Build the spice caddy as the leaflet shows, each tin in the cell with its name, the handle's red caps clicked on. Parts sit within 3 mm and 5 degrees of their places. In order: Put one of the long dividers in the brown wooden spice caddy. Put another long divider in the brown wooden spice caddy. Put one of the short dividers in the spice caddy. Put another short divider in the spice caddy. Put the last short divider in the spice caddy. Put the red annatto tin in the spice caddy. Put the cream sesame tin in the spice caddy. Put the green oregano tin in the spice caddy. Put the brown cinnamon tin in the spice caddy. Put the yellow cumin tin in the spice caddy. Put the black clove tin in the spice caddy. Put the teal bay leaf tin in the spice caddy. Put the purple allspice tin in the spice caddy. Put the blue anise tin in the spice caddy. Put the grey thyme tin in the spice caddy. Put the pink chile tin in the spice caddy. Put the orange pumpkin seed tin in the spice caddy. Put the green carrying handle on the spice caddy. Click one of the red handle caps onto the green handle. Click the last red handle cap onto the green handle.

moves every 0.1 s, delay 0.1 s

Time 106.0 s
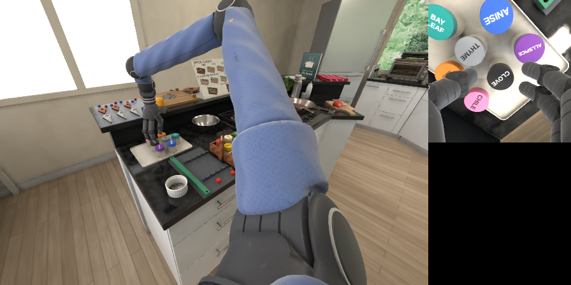C532 R422606448501600499478499402057t500459676i515539678m485539678e514484397 E441531

R496506500501501501500
R499502499
hold
hold
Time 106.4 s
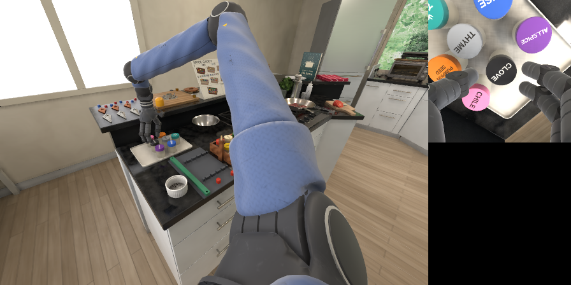C532 R418610449500600500475500403057t500459676i515539678m485539678e511486398 E441531

hold
R501510498t500507500i500493500m500492500
R501519497t500502500i500498500m500498500
R501515498t500511498i500491499m500491499
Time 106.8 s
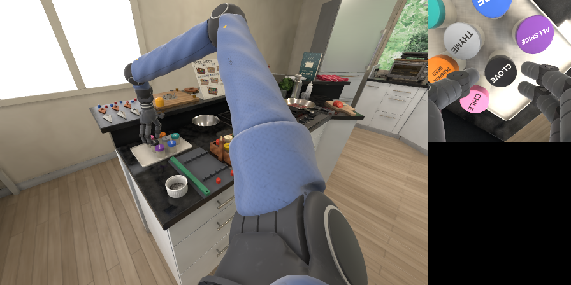C532 R418615449500600500475500403050t500463676i515536678m485535678e511489399 E441531

Rt500505500i500495500m500495500
hold
Ri500499500m500499500
Rt500512497i500491498m500492498
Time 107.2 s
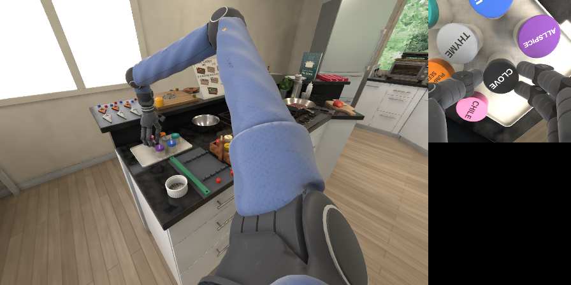C532 R418616448500600500475500403042t500467677i515532678m485531678e511489399 E441531

Rt500522492i500484495m500484495
Rt500523492i500483495m500483495
R501497498t500521493i500482495m500483495
R501490498t500519494i500483496m500484496
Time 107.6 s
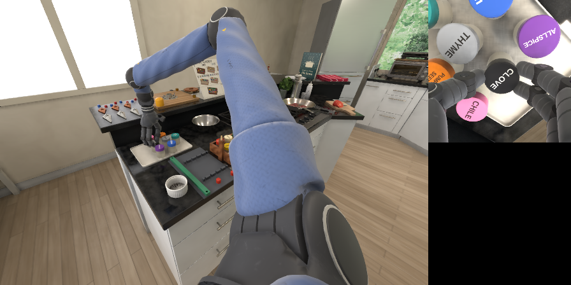C532 R418616448500600500475500403038t500470676i515531678m485530677e511489399 E441531

R501481499t500518494i500484496m500485496
R502471499t500517495i500485496m500486496
R506464498t500516495i500486496
R515458498500499499500m500487497e512486493
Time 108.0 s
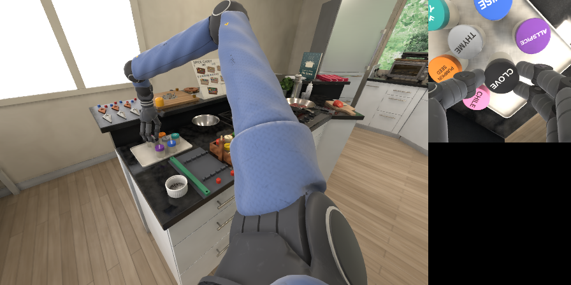C532 R419607448499600500475500403038t500470676i515531678m485530678e512486397 E441531

R526455498500498499500t500515496i500487497m500488497
R540461498500497500500
R552472498500496500500t500514496
R560485498500496499500i500488497m500489497
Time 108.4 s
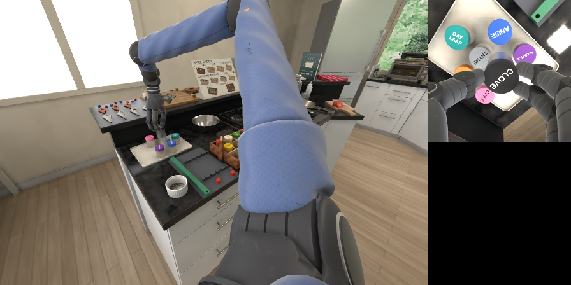C532 R436590448499600500479500402038t500470676i515531678m485530678e531477393 E441531

R562495498499495499500
R562500497499495499500t500514496
R561501497500495499500t500513496i500489497m500490498
R558501497500495499500e549515497
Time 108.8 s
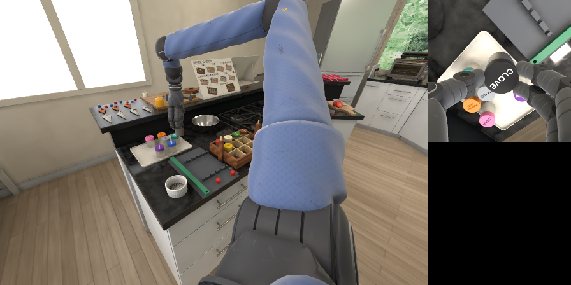C532 R459589447499600500486500401038t500470676i515531678m485530678e550479392 E441531

R555501497500495498500e545517497
R552502498500495498500e539511493
R549502498500495499500e529493484
R549501497500495499500e520473474
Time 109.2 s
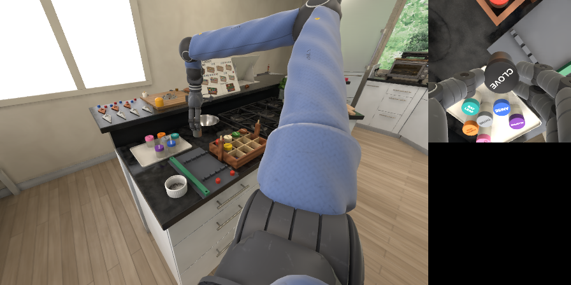C532 R484591447499600500495499400038t500470676i515531678m485530678e575483386 E441531

R555499497500495499500e517466468
R561499497500495499500e525480471
R563501498500495499500e533495477
R560504498500496499500e532501481
